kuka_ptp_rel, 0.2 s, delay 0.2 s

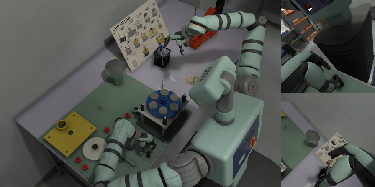R joints 151 93 -105 123 -111 90 -147, 475 -239 1096, 0 0 -100, 100 0 0, 81, tips 13 -10 103, 18 89 104, 3 90 105. L joints 65 67 -55 124 143 -92 -23, 328 152 825, -23 13 -97, 50 87 0, 21, tips 13 -16 105, 13 -62 105, 5 -37 62. Torso joints 149. Base. Camera -29 643 1993, 40 -49 -78, -78 -62 -1

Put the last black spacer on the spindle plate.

L: PTP_REL {A1 -1.14, A2 -0.60, A3 -0.43, A4 -0.47, A5 -1.55, A6 0.44, A7 -0.78}
L: GRIP(21.4)
